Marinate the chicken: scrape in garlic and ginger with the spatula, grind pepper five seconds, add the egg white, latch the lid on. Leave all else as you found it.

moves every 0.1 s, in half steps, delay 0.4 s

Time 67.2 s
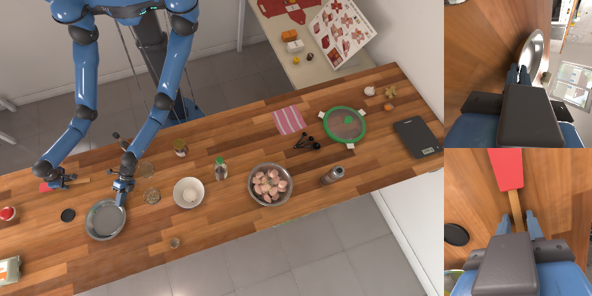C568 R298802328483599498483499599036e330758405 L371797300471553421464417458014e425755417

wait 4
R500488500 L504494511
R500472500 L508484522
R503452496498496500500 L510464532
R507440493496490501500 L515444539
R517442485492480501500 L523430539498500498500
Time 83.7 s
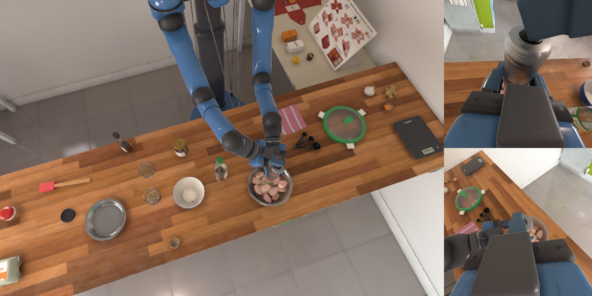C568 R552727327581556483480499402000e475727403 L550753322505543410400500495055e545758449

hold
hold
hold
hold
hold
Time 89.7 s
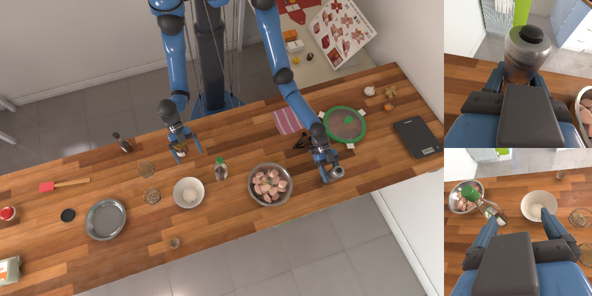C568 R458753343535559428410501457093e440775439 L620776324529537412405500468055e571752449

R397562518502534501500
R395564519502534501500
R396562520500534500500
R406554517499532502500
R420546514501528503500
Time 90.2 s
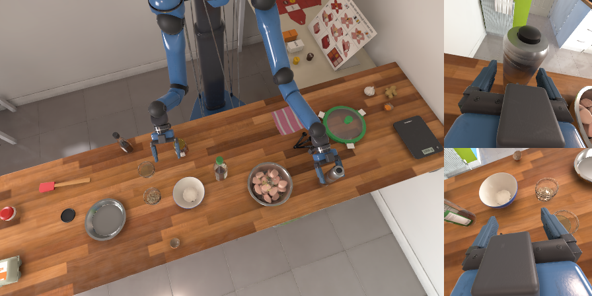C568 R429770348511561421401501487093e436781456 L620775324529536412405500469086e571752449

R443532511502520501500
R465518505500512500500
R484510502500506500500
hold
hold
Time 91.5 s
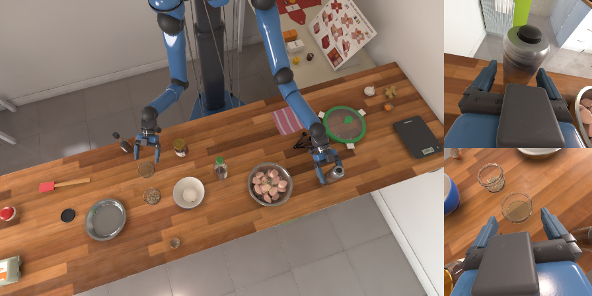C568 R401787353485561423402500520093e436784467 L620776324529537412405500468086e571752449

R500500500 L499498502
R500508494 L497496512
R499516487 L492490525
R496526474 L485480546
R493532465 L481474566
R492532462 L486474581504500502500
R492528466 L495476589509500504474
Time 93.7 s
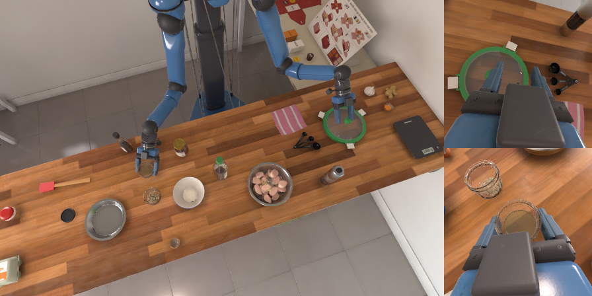C568 R399798340484561422402500521083e433782459 L648774401522571433405500469060e581771484

hold
hold
hold
hold
hold
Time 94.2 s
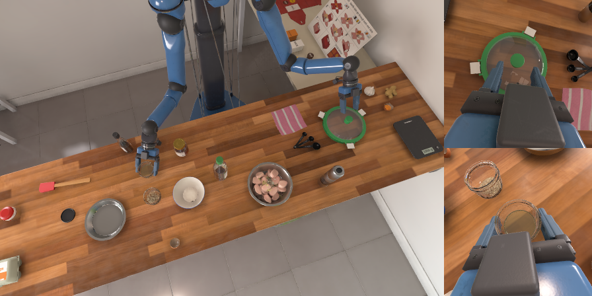C568 R399798340484561422402500521083e433782459 L657776414520576438405499469060e586770487

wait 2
R500490500
R501472498
R510444491500498500500
R521424485
R540414471499496502500
R557414461499496502500 L500500500
R568414457499496502500
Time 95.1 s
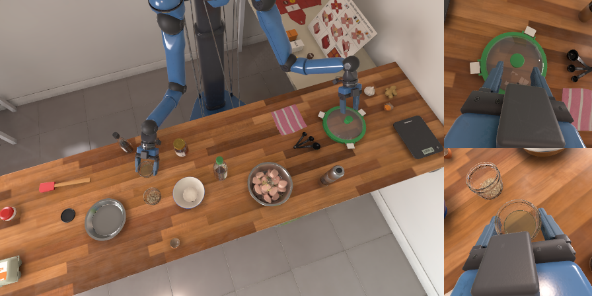C568 R399796340484561423402500521083e433782458 L657776414520576438405500469060e586770487

R572414458499494502500
R575418460500492504500
R578422463498492504500
R584426466499492502500
R589430468499492502500
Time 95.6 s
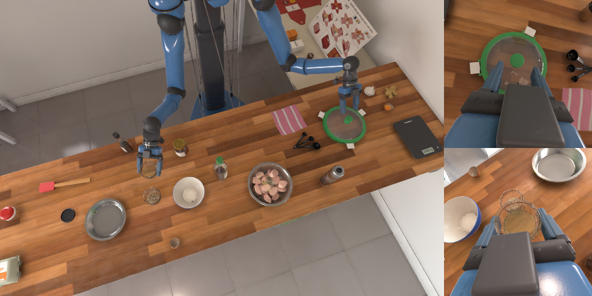C568 R412773332486561422402499517083e434777445 L657776414520576438405500469060e586770487

R594436472498490504500
R599442476500488504500
R604448478500486504500
R607456482498486506500
R612468486500486506500
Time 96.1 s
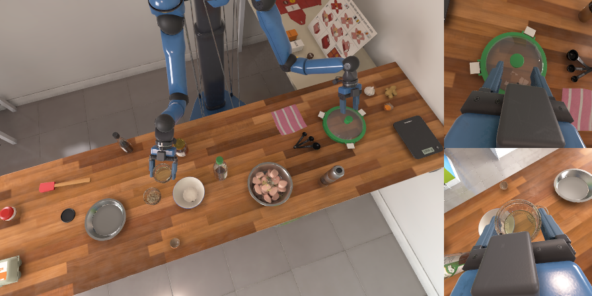C568 R434752321489561421401496510083e441768429 L657776414520576438405500469060e586770487

R615476489500484506500
R616486492500482506500
R617498495500482506500
R616510496499482508500
R616520498499480508500
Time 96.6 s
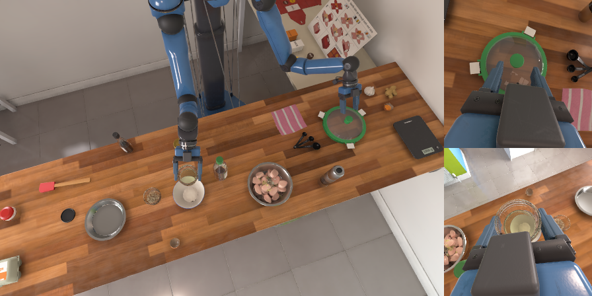C568 R464740315496560420400491498083e454759419 L657776414520576438405500469060e586770487

R612532501499478508500
R610542502499478508500
R605552503500478506500
R601558503500478506500
R594566502499478508500
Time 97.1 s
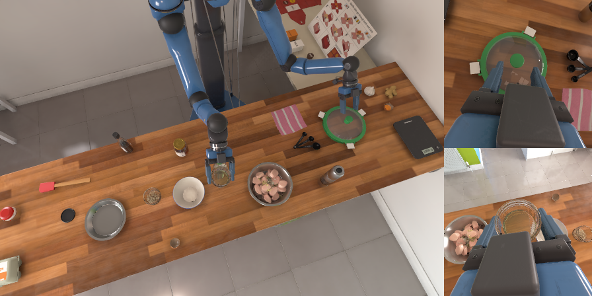C568 R497741314506560420403483481083e468754418 L657776414520576438405500469060e586770487

R589572500499478508500
R581574499498478510500
R569570501497476512500
R549552501496474520500
R527532498495472528500
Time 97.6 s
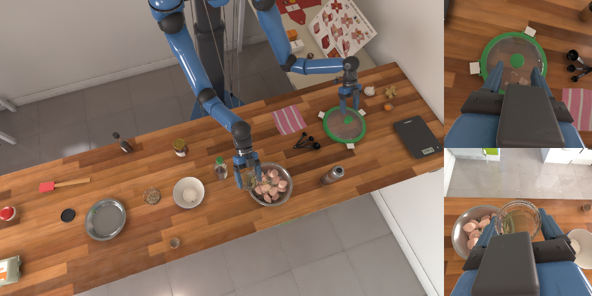C568 R526756314517561422411475461083e478753422 L657776414520576438405500469060e586770487

R514514497494468534500
R504508500492464540500
R503504499489464541500
R503502499489466541500
R506500500489466541500
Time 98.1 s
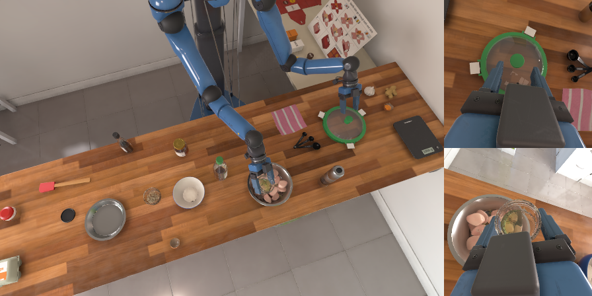C568 R543772314524562425428460443083e483749422 L657777414520576438405500469060e586770487

R508500501488466540500
R509498499486468538500
R509496499487468536500
R508496501487466536500
R508496501485468537500
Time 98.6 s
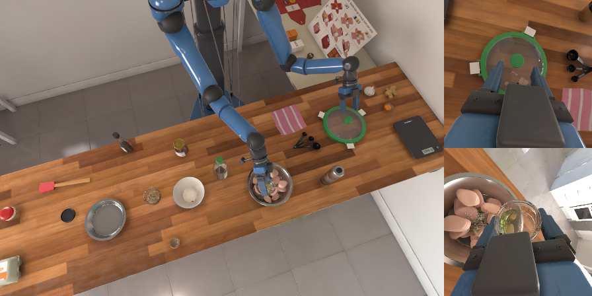C568 R545774313524565428472434431083e484746420 L657776414520576438405500469060e586770487

R510494502484470534500
R509494504484472532500
R508494506483474530500
R508492506480476526500
R507490505478478526500
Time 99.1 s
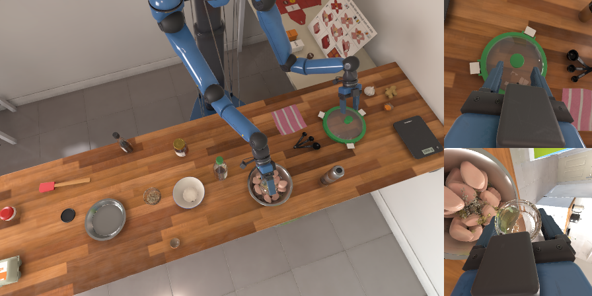C568 R548774313524564427521423439083e486744420 L657776414520576438405500469060e586770487

R506490507478478526500
R506492507478478526500
R508494508478480528500
R505492509477482529500
R505492509476480527500
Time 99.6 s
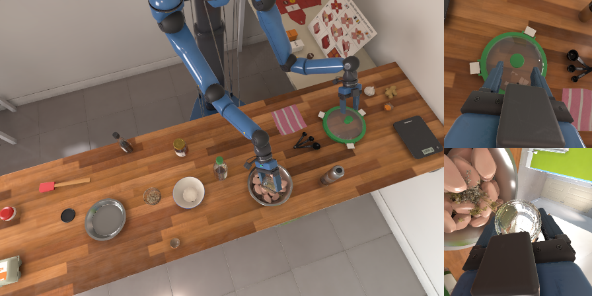C568 R550772314525558422555426462083e486747422 L657776414520576438405500469060e586770487

R505494509476482527500
R504496510478484526500
R503494508484488517500
R500498504491492511500
hold
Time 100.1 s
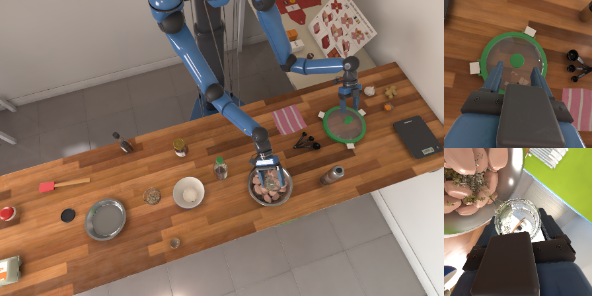C568 R552770316527547416578439491083e485752427 L657776414520576438405500469060e586770487

R500498500
hold
hold
hold
hold
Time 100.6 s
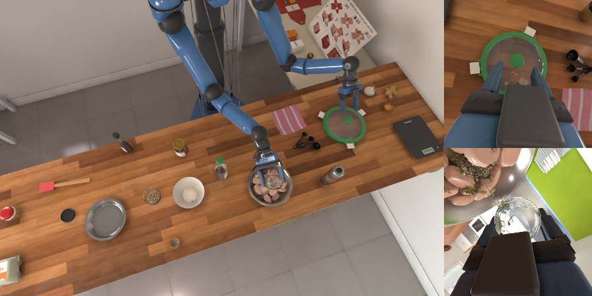C568 R553770318529540413587451507082e484755429 L657776414520576438405500469060e586770487

hold
hold
hold
hold
hold
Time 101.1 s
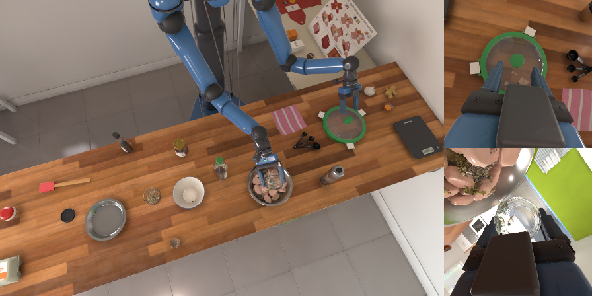C568 R553770318529541413587451506082e484755429 L657776414520576438405500469060e586770487

hold
hold
hold
hold
hold
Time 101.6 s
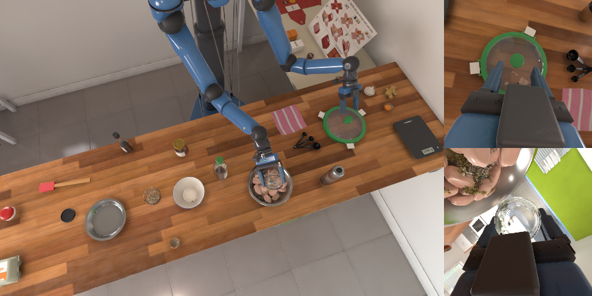C568 R553770318529541413587451506082e484755429 L657776414520576438405500469060e586770487

hold
hold
hold
hold
hold
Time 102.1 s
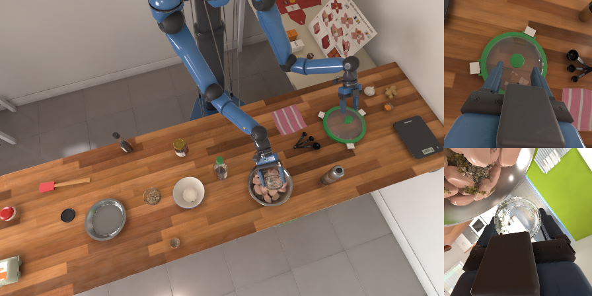C568 R553770318529541413587451506082e484755429 L657776414520576438405500469060e586770487

hold
hold
hold
hold
hold
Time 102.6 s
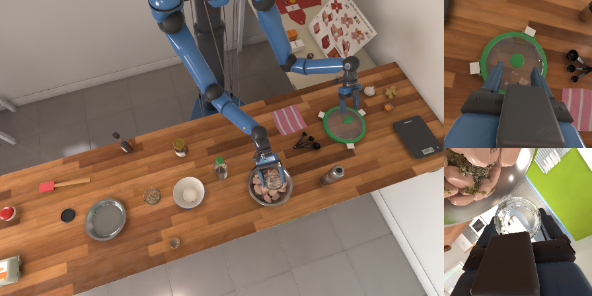C568 R553770318529541413587451506082e484755429 L657776414520576438405500469060e586770487

hold
hold
hold
hold
hold
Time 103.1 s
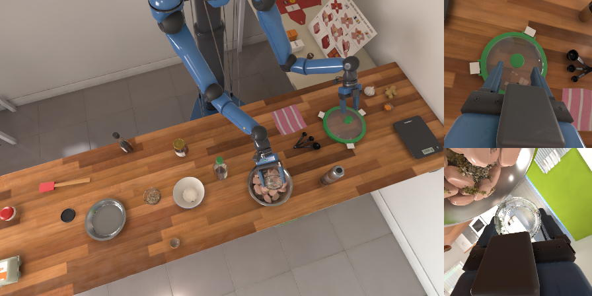C568 R553770318529541413587451506082e484755429 L657776414520576438405500469060e586770487

hold
hold
hold
hold
hold
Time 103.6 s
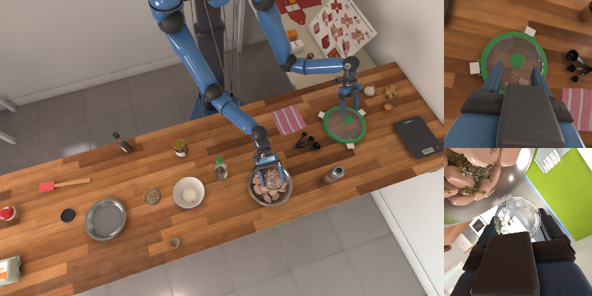C568 R553770318529541413587451506082e484755429 L657776414520576438405500469060e586770487

hold
hold
hold
hold
hold
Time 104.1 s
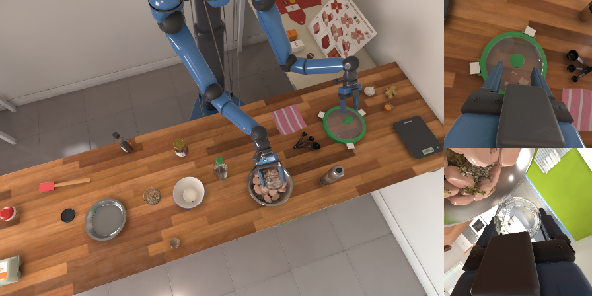C568 R553770318529541413587451506082e484755429 L657776414520576438405500469060e586770487

hold
hold
hold
hold
hold
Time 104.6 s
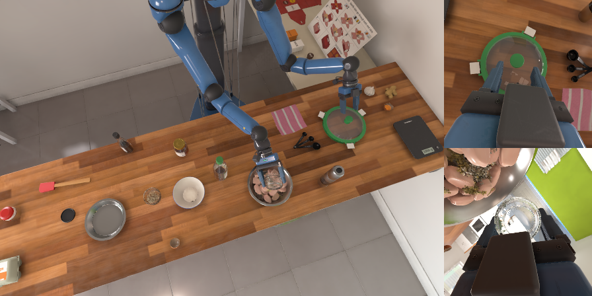C568 R553770318529541413587451506082e484755429 L657776414520576438405500469060e586770487

hold
hold
hold
hold
hold
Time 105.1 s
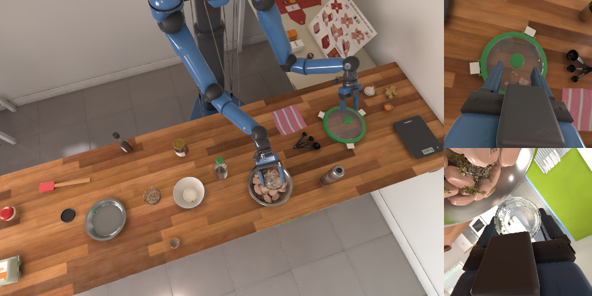C568 R553770318529541413587451506082e484755429 L657776414520576438405500469060e586770487

hold
hold
hold
hold
hold
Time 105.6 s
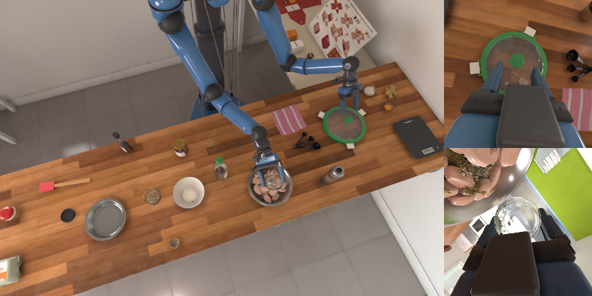C568 R553770318529541413587451506082e484755429 L657776414520576438405500469060e586770487

hold
hold
hold
hold
hold
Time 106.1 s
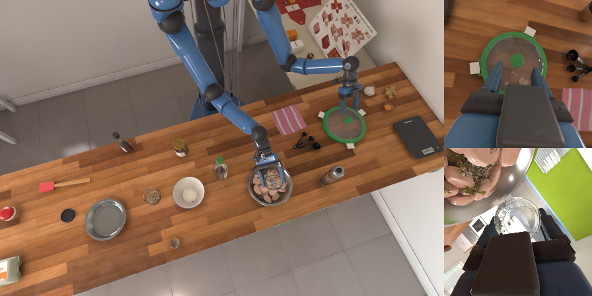C568 R553770318529541413587451506082e484755429 L657776414520576438405500469060e586770487

hold
hold
hold
hold
hold
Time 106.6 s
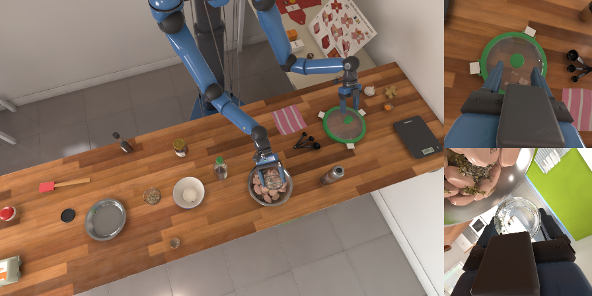C568 R553770318529541413587451506082e484755429 L657776414520576438405500469060e586770487

hold
hold
hold
hold
hold
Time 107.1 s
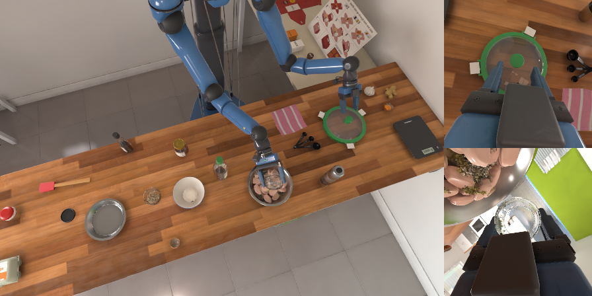C568 R553770318529541413587451506082e484755429 L657776414520576438405500469060e586770487

hold
hold
hold
hold
hold
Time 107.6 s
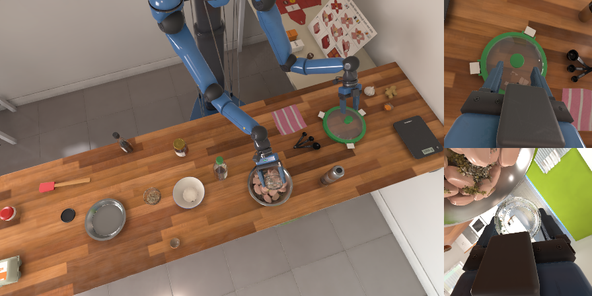C568 R553770318529541413587451506082e484755429 L657776414520576438405500469060e586770487

hold
hold
hold
hold
hold
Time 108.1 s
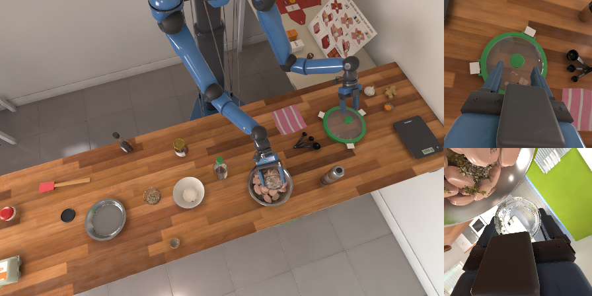C568 R553770318529541413587451506082e484755429 L657776414520576438405500469060e586770487

hold
hold
hold
hold
hold
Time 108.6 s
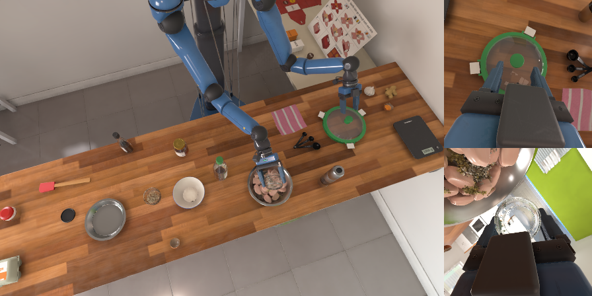C568 R553770318529541413587451506082e484755429 L657776414520576438405500469060e586770487

hold
hold
hold
hold
hold
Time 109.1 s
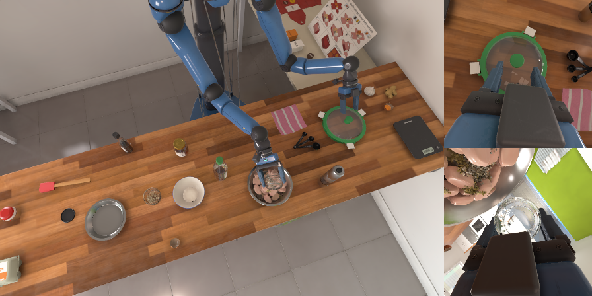C568 R553770318529541413587451506082e484755429 L657776414520576438405500469060e586770487

hold
hold
hold
hold
hold
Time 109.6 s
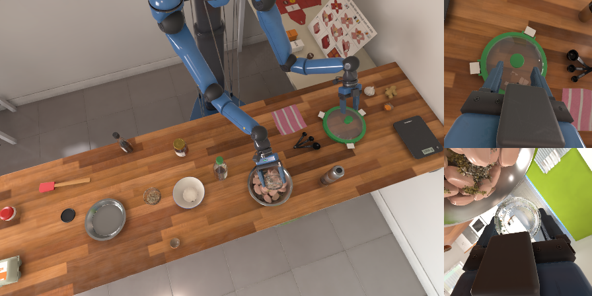C568 R553770318529541413587451506082e484755429 L657776414520576438405500469060e586770487

hold
hold
hold
hold
hold
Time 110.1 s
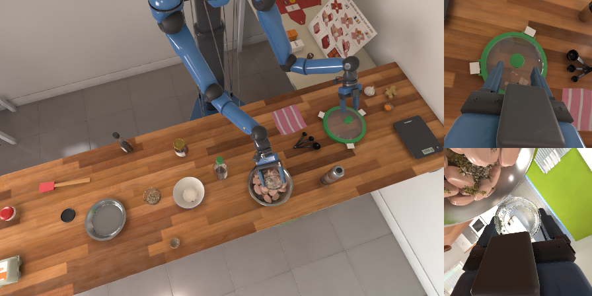C568 R553770318529541413587451506082e484755429 L657776414520576438405500469060e586770487

hold
hold
hold
hold
hold
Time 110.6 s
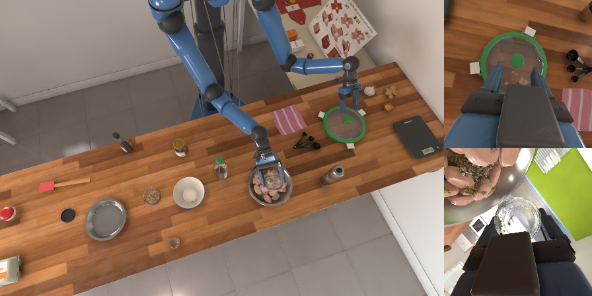C568 R553770318529541413587451506082e484755429 L657776414520576438405500469060e586770487

hold
hold
hold
hold
hold
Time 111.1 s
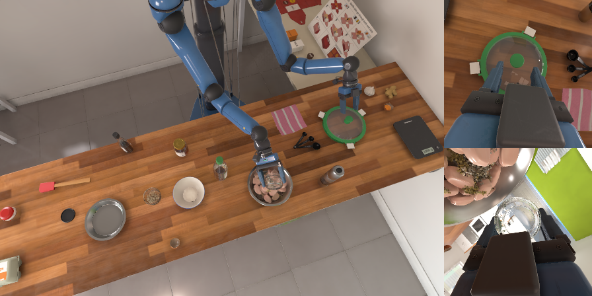C568 R553770318529541413587451506082e484755429 L657776414520576438405500469060e586770487

hold
hold
hold
hold
hold
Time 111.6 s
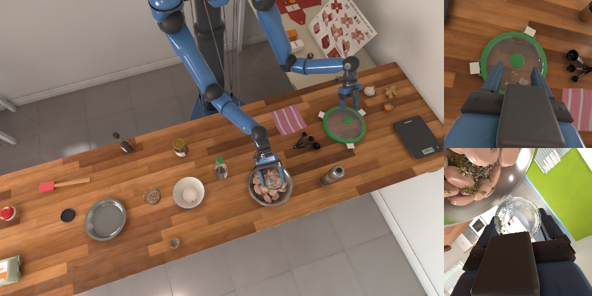C568 R553770318529541413587451506082e484755429 L657776414520576438405500469060e586770487

hold
hold
hold
hold
R498498499502502496500 L502504496
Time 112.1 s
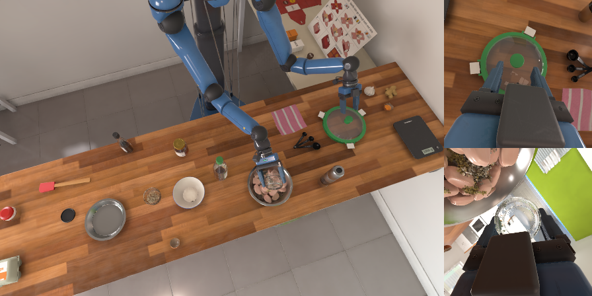C568 R553770318529541413587451506082e484755429 L657776414520576438405500469060e586770487

R496498498506506492500 L503512488
R495498496512512481500 L507524479
R495498491519518471500 L509534473
R491500490527526461500 L509538473
R489500489533532453500 L507534477
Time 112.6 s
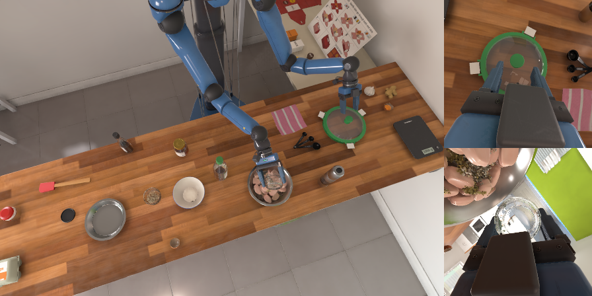C568 R553770317529541413587450505082e484755429 L657777413520576438405500469060e586770487

R489498489534536445500 L505526483
R487498490534540440500 L502516490501498498460
R483496493532544438500 L500508496501498498460
R483494495530546439500 L501502498500500500460
R484492498526544444500 L500500500500500500460
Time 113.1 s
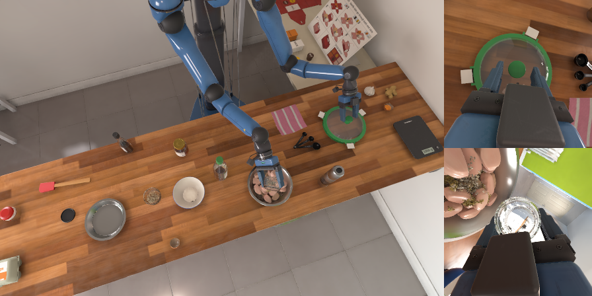C568 R551770315525550417565428476082e486750425 L659786407520576438405499469060e586769485

R479486498521540450500 L500500500500500500460
R461466501514538456500 L500502500500500500490
R443444502509538463500 L500502500500500500490
R427428504505536467500 L499502502500500500490
R416420504503536471500
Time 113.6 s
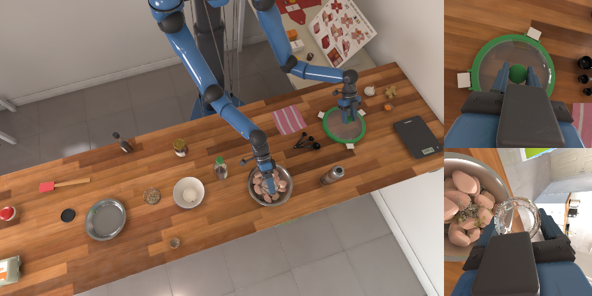C568 R547769313525560424500421438082e485747421 L660788405521576439405500468037e586769484

R409420505501536472500
R402426507501536472500
R397436509503536473500
R391442507502536475500
R386454509500536474500
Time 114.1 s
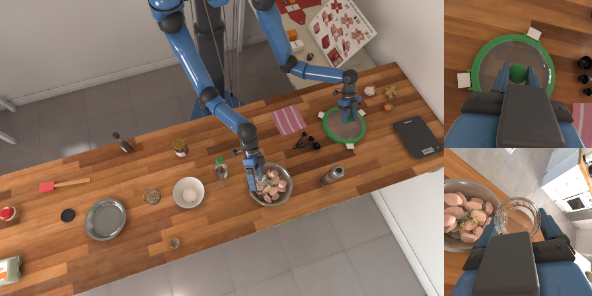C568 R530754314519559421451436441082e479751421 L660788405521576439405500468037e586769484

R385464511500536474500
R382476512502534475500
R380488513503532477500
R379502515500528478500 L500502500
R380512517500526480500
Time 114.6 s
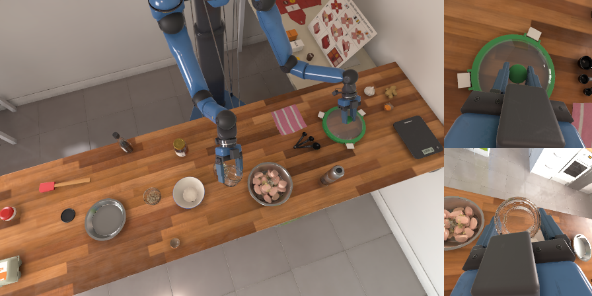C568 R501737316506556418419455463082e470755420 L660788405521576439405500468037e586769484

R383524521501526481500
R386532520502524484500
R389540521502520486500
R395548523502518486500
R401556524501516487500
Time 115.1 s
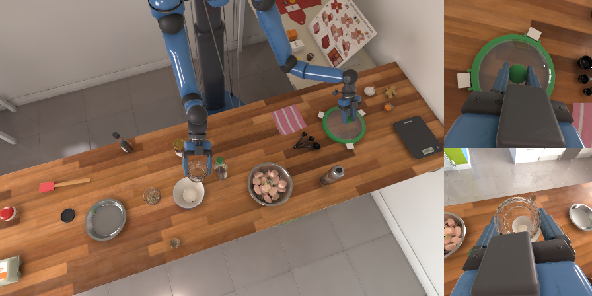C568 R467735320495557418404476489082e457760420 L660788405521576439405500468037e586769484

R403562525499514491500
R407568526499514491500
R412572528501512492500
R418576531500508494500
R422580532500506496500
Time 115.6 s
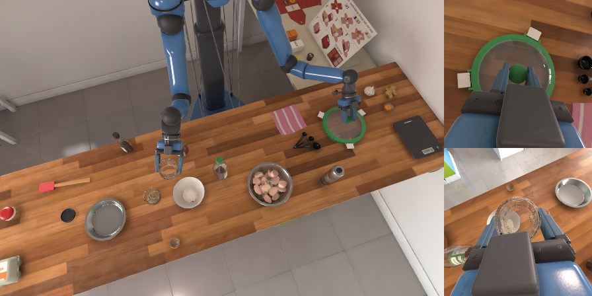C568 R437748326489560421401491507082e442769429 L660788405521576439405500468037e586769484

R425584534500506496500
R430586534501506498500
R445584527501504498500
R462582519
R481572509500502500500
